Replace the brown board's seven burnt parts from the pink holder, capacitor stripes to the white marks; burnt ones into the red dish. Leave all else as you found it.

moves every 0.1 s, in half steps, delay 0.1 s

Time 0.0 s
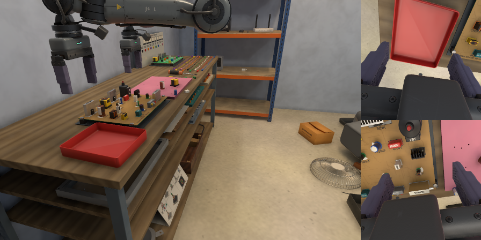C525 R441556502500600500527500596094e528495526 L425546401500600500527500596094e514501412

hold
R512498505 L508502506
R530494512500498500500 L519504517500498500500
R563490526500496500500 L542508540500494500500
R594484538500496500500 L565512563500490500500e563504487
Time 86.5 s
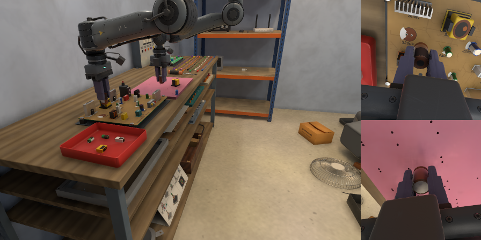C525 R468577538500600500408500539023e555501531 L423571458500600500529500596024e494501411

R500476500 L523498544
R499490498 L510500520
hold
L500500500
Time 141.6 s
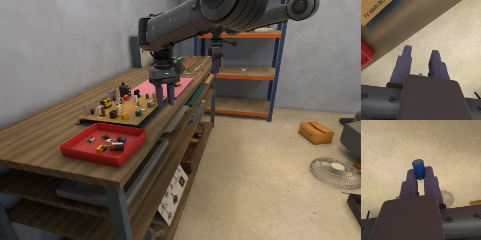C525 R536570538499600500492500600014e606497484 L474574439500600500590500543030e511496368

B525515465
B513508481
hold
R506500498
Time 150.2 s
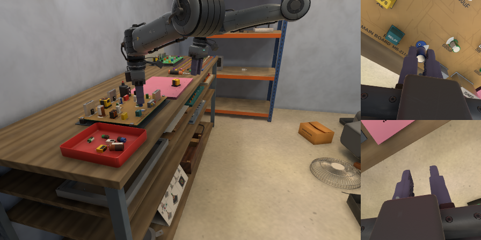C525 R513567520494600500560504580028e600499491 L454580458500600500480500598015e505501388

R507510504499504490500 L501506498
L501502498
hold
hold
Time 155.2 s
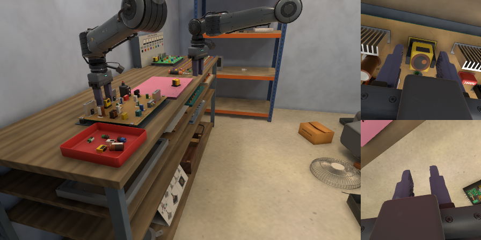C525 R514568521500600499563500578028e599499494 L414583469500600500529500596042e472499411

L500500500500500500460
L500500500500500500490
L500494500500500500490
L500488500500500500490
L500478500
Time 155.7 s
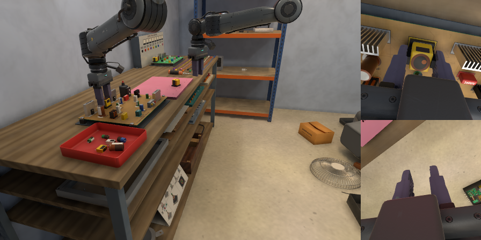C525 R514568521500600499563500578028e599499494 L414582469500600500529500596041e473499411

L500472500
L500476500
L500484500
L500492500
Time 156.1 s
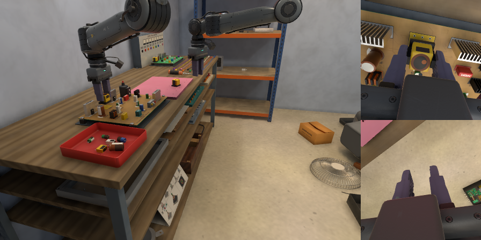C525 R514568521500600499563500578028e599499494 L414577469500600500529500596041e475499411

hold
L500500500
hold
R498500501500500500526 L500496500
R493500506 L500482500
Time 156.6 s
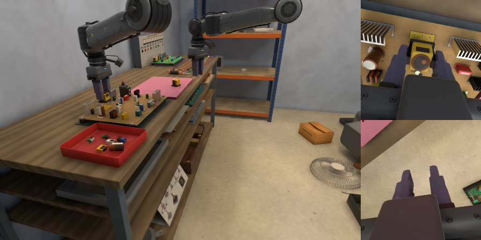C525 R514568521500600499563500578028e598499494 L414577469500600500529500596041e475499411

R485500514 L501466496
R470500533500498500500 L501448475500494500500
R454500552500496500500 L503440443500486500500
R444498561502494499500 L507460407498480501500
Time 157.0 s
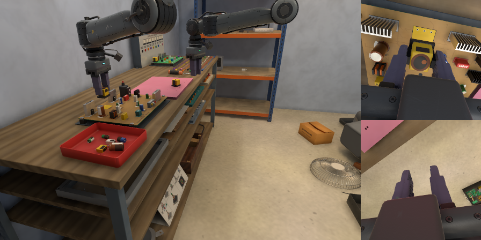C525 R509569526500600499562500579044e590501495 L415568465500600501525499597041e484501412

R441500564502494499500 L511486383498476501500
R441508564500494500500 L513500374500474500500
R441516564501494502500 L513502374500474500500
R443528564501496502500 L511506376498474499500
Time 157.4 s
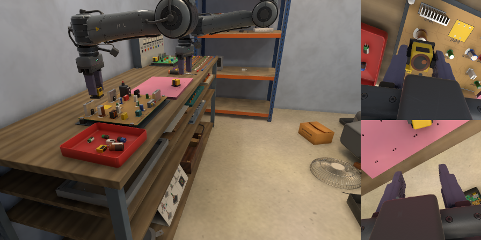C525 R496570540500600500558500581054e574503502 L418564439500600501507499600041e498503408

R450540558500496500500 L511514376498472499500
R463532537 L511540376498472501500
R481518520 L511568376500474500500
R495510505 L511578383500476500500e499494423
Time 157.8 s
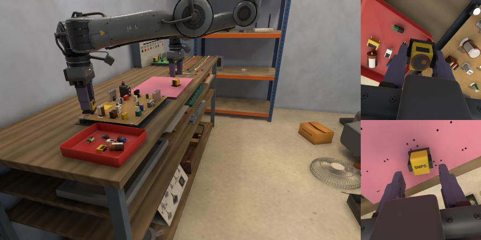C525 R486577551500600499556500583054e562501507 L420571412500600500486500599041e504502399

L508570402501478502500
L504550441
L502532479500496500515
L499516498
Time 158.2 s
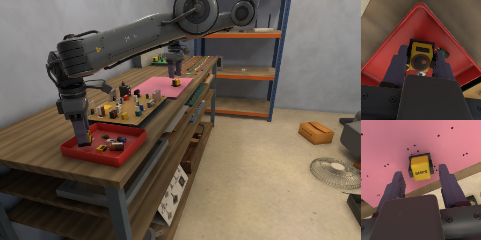C525 R486578551500600500556500583054e562502507 L422585394500600500474500596041e503501389

L501506502
hold
R500500500500498500500
L500500500
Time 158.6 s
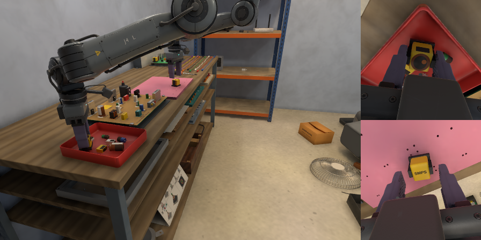C525 R486577551500600500556500583054e562502507 L422586394500600500473500596055e503501388

hold
hold
L500484500
L502468506
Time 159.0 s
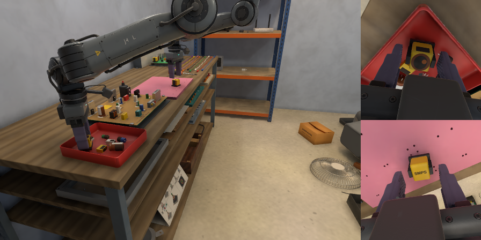C525 R486577551500600500555500583054e562502507 L422585394500600500473500596056e504501389

L509456531
L516454558500502500460
L523472589500506500460
L528490608500506500460
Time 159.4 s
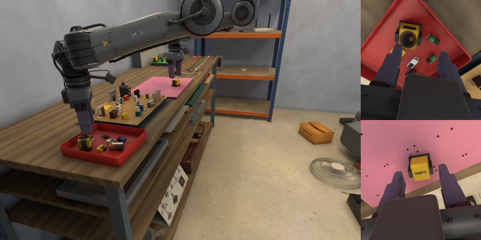C525 R486577552500600500555500583054e562502507 L425577406500600500475500597056e509502396

L532498616500506500500
L532500616500508500460
L533502618500508500471
L533500618500506500500
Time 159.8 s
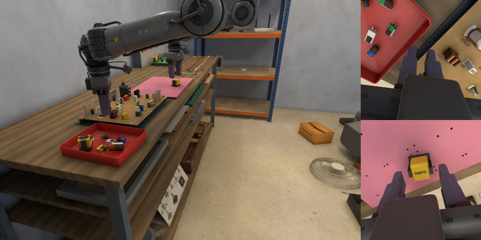C525 R486577551500600500555500583054e562502507 L432576433500600499480501598016e509501394

L533500618502506499500
L533500618502508499500
L532500616502508499500
L530500616500506500500
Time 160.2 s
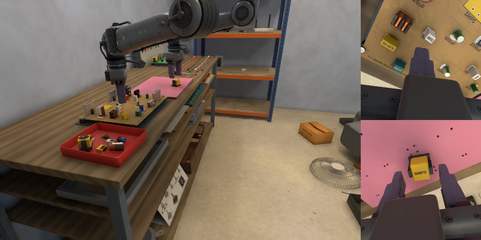C525 R486577551500600500555500583054e562502507 L440576459500600500486500599000e501502397

L531500618500506500500
L533498618502506499500
L535498617502506499500
L533500618502508499500e458492574
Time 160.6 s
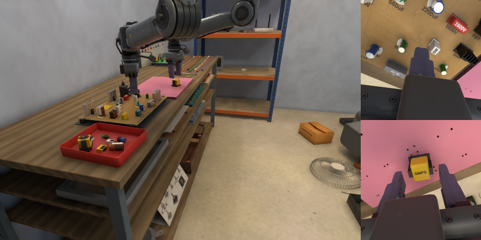C525 R486577551500600500555500583054e562502507 L447576485500600499490501599000e492503410

L530504616502508499500
L530512614500506500500
L532532607500506500500
L529550598502506499500
